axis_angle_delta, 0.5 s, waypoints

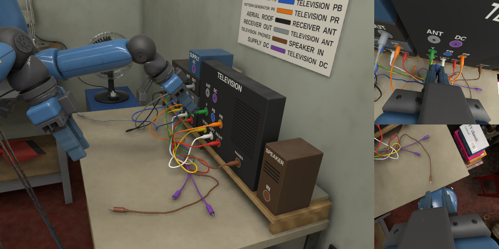R 257 -139 980, 41 -11 -91, -26 -96 0, 27. L 585 53 965, 64 -1 -77, -1 -100 0, 11. Base. Camera 236 -730 1308, 36 83 -43, 92 -38 5

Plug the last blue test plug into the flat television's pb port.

right position: 0.0 0.0 0.0; rotation: -0.17 -0.14 0.98 0.4
left position: 2.0 -2.8 -2.1; gripper: 0.0
base: 0.0 0.0 0.0
